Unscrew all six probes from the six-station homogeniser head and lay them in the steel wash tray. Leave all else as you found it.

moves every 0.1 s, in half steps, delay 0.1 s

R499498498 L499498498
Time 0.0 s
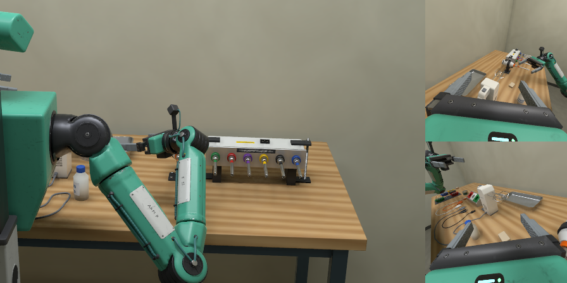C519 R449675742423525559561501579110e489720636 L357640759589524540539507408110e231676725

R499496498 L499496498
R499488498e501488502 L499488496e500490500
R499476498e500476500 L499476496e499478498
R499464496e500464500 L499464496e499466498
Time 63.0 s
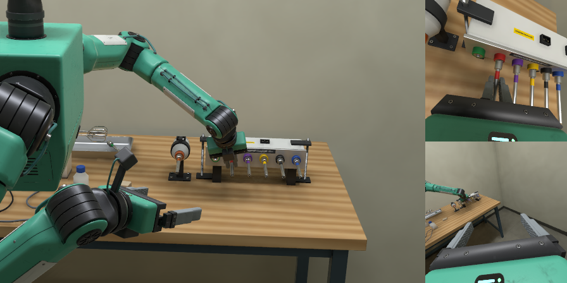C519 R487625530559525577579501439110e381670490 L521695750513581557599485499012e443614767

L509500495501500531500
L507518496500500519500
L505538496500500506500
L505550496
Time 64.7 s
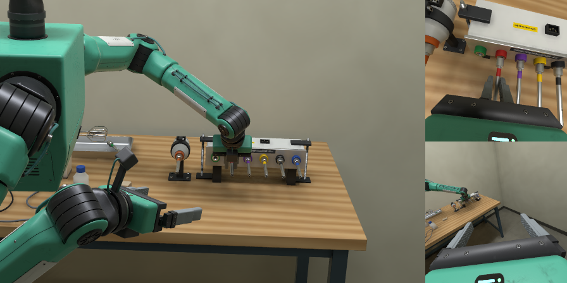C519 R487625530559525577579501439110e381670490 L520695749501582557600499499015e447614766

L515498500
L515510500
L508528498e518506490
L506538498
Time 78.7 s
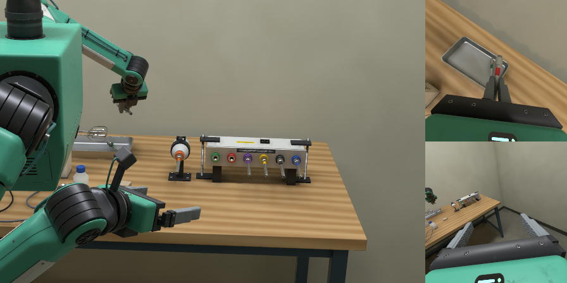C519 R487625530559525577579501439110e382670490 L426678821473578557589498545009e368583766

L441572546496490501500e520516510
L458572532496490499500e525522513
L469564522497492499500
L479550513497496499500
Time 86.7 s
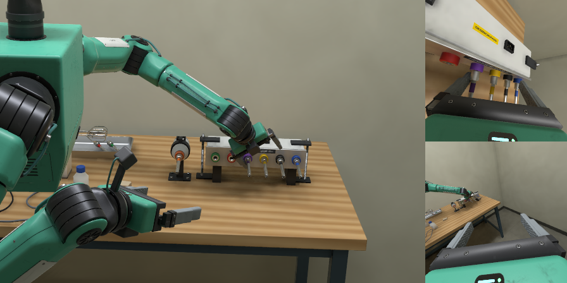C519 R487625530559525577579501439110e382670490 L545690759546568557583444501110e444615767

L542476495501502483500
L547472496502504479500
L546468494502504474500
L544462494501504468500
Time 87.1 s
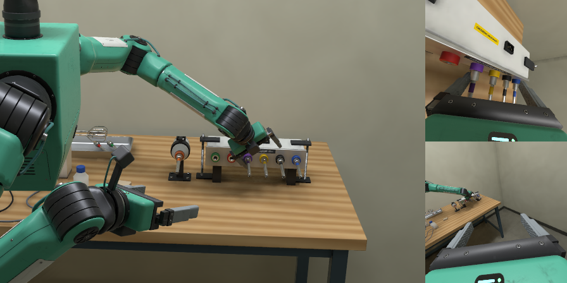C519 R486624530559525577579500439110e382670489 L545689760548566558580440502110e444616767

L544458494501504464500
L542456493502506460500
L542454493502506460500
L542454493502506460500
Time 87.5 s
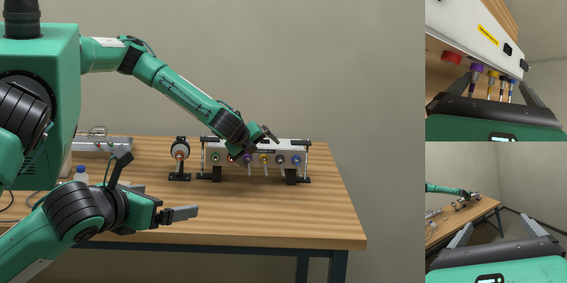C519 R486624531559525577579500439110e382670489 L544688760557558558570429502110e439616768

L544456492
hold
L548460491502504480500
hold
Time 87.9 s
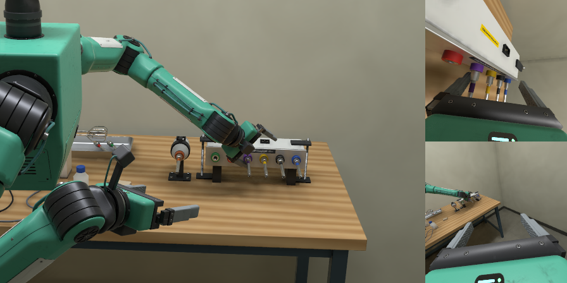C519 R486624530559525577579501439110e382670489 L543687760561554558565424502110e438616769

hold
L550458493501504477500
L552458492502504472500
L550454493502504466500
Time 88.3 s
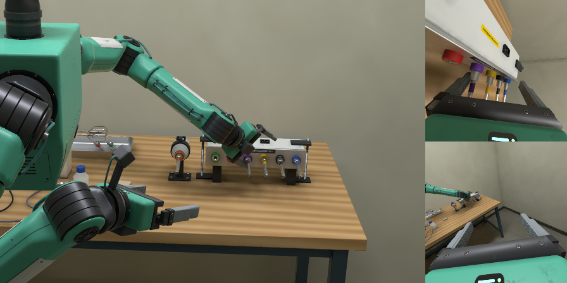C519 R486624530559525577579501439110e382670490 L543687760562552558563422502110e438617769

L546450494502506460500
L542446493503506455500
L540444494503504457500
L542446493502504466500
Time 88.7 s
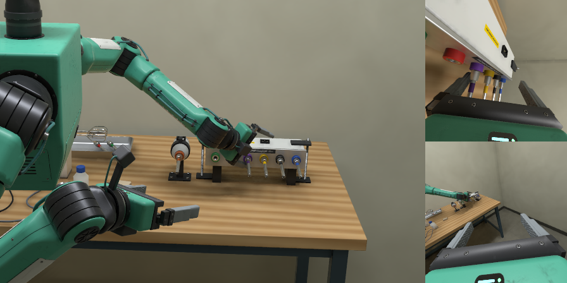C519 R486624531559525577579501439110e382670489 L542686759570542558550413502110e435618769

hold
hold
L544448492504504480500
hold
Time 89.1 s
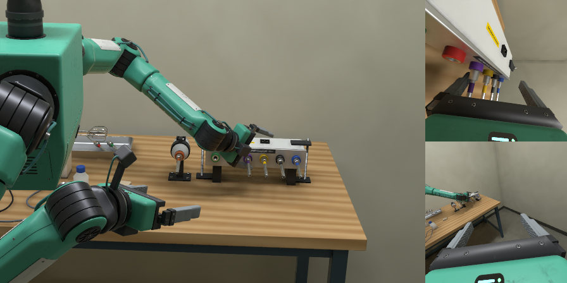C519 R487624531559525577579501439110e382670490 L544686759572540557547412502110e435618769

hold
hold
hold
hold
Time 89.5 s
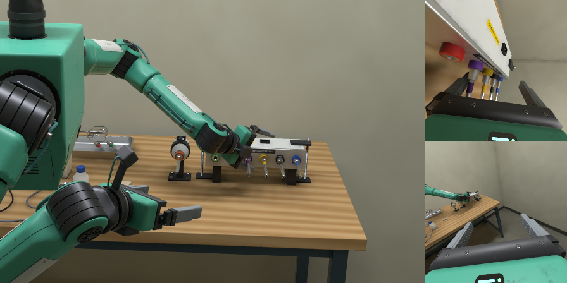C519 R487624531559525577579501439110e381670490 L545686759573538557544410502110e435619769

hold
L523462495506502506500
L517484495505502523500
L509500495504502532500e520484498
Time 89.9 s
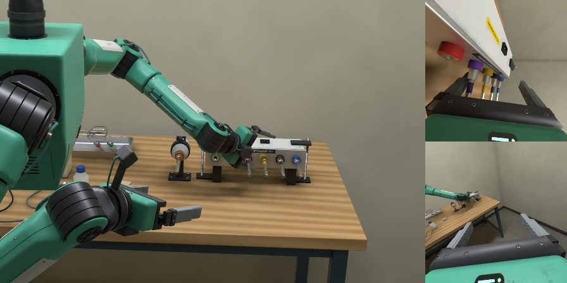C519 R487624530559525577579501439110e381670490 L545688759570543557551414501110e436619769

L496512495503502537500
L482518491502502539500
L470522486500502540479
L466522486500500540500
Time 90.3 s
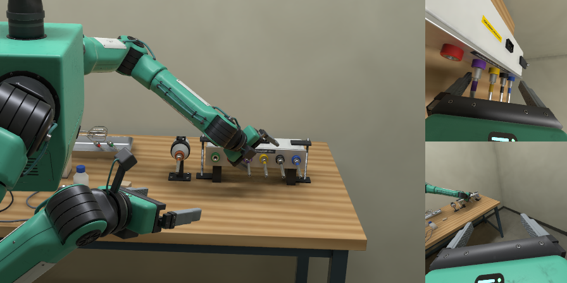C519 R487625529559525577579501439110e381670490 L543692757557560557572431500098e440616768

L465516484500500540463
L466512479500500540500
L468506479500500540469
L474502479500500540500
